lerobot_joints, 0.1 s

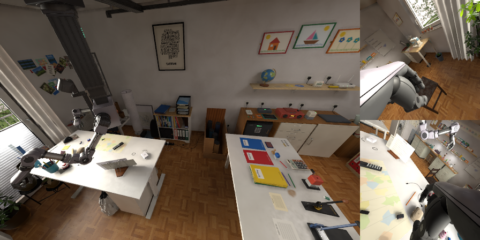R joints 5 62 100 98 -87 -69, 409 -450 273, -1 0 -100, 18 98 0, 27, tips 15 17 109, 24 76 109, 5 43 74, -11 41 66, -27 38 60. L joints 39 15 99 2 -99 16, 611 398 417, 7 3 -100, -94 -34 -7, 16, tips 15 -32 124, 22 -63 126, 5 -63 125, -11 -40 66, -27 -37 59. Torso joints 654. Base. Camera -158 1353 1220, -38 -73 -57, -87 49 -6
{"right_j1.pos": 5.4, "right_j2.pos": 61.9, "right_j3.pos": 99.7, "right_j4.pos": 98.0, "right_j5.pos": -87.1, "right_j6.pos": -68.7, "right_grip.pos": 28, "right_thumb_x.pos": 15.5, "right_thumb_y.pos": 17.2, "right_thumb_z.pos": 108.5, "right_index_x.pos": 23.6, "right_index_y.pos": 75.8, "right_index_z.pos": 109.3, "right_middle_x.pos": 5.0, "right_middle_y.pos": 43.3, "right_middle_z.pos": 74.0, "right_ring_x.pos": -11.3, "right_ring_y.pos": 40.5, "right_ring_z.pos": 66.5, "right_little_x.pos": -27.1, "right_little_y.pos": 37.7, "right_little_z.pos": 59.6, "left_j1.pos": 39.3, "left_j2.pos": 15.3, "left_j3.pos": 98.6, "left_j4.pos": 2.2, "left_j5.pos": -98.5, "left_j6.pos": 15.6, "left_grip.pos": 17, "left_thumb_x.pos": 15.3, "left_thumb_y.pos": -31.6, "left_thumb_z.pos": 124.2, "left_index_x.pos": 21.8, "left_index_y.pos": -62.5, "left_index_z.pos": 125.5, "left_middle_x.pos": 5.0, "left_middle_y.pos": -62.5, "left_middle_z.pos": 125.4, "left_ring_x.pos": -11.3, "left_ring_y.pos": -40.0, "left_ring_z.pos": 66.1, "left_little_x.pos": -27.0, "left_little_y.pos": -37.5, "left_little_z.pos": 59.5, "t1.pos": 654.1, "forward.pos": 0.0, "left.pos": 0.0, "turn_left.pos": 0.0}

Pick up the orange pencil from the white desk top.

{"right_j1.pos": 5.2, "right_j2.pos": 62.2, "right_j3.pos": 99.8, "right_j4.pos": 98.2, "right_j5.pos": -86.7, "right_j6.pos": -68.8, "right_grip.pos": 28, "right_thumb_x.pos": 15.5, "right_thumb_y.pos": 17.0, "right_thumb_z.pos": 108.5, "right_index_x.pos": 23.4, "right_index_y.pos": 75.9, "right_index_z.pos": 109.3, "right_middle_x.pos": 5.0, "right_middle_y.pos": 43.0, "right_middle_z.pos": 74.8, "right_ring_x.pos": -11.4, "right_ring_y.pos": 40.5, "right_ring_z.pos": 66.6, "right_little_x.pos": -27.1, "right_little_y.pos": 37.7, "right_little_z.pos": 59.7, "left_j1.pos": 39.4, "left_j2.pos": 15.2, "left_j3.pos": 98.4, "left_j4.pos": 1.9, "left_j5.pos": -98.6, "left_j6.pos": 15.5, "left_grip.pos": 17, "left_thumb_x.pos": 15.3, "left_thumb_y.pos": -31.4, "left_thumb_z.pos": 124.9, "left_index_x.pos": 21.9, "left_index_y.pos": -62.5, "left_index_z.pos": 125.5, "left_middle_x.pos": 5.0, "left_middle_y.pos": -62.9, "left_middle_z.pos": 125.3, "left_ring_x.pos": -11.5, "left_ring_y.pos": -39.7, "left_ring_z.pos": 65.4, "left_little_x.pos": -27.3, "left_little_y.pos": -37.4, "left_little_z.pos": 58.9, "t1.pos": 654.1, "forward.pos": -25.8, "left.pos": -31.1, "turn_left.pos": 7.1}
